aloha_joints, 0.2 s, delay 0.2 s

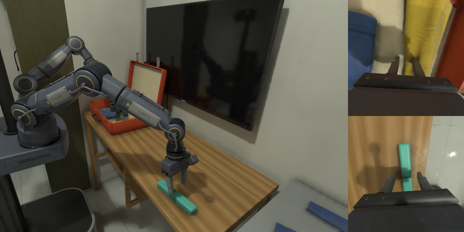R joints 46 47 -4 57 -18 55 42, 434 -672 67, 2 -14 -99, -99 -13 0, 61. L joints -12 54 -3 96 -21 22 33, 523 63 28, 18 -19 -96, 8 -97 21, 35. Torso joints 494. Base. Camera 64 -1089 581, 57 72 -39, 80 -60 6
[-0.211, 0.937, -0.050, 1.684, -0.372, 0.393, 0.583, 0.32, 0.807, 0.825, -0.068, 0.989, -0.313, 0.964, 0.727, 0.55, 0.494, 0.000, 0.000, 0.000]

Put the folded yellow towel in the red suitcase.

[-0.225, 0.946, -0.051, 1.672, -0.368, 0.400, 0.592, 0.13, 0.807, 0.825, -0.068, 0.989, -0.313, 0.964, 0.727, 0.55, 0.494, 0.000, 0.000, 0.000]
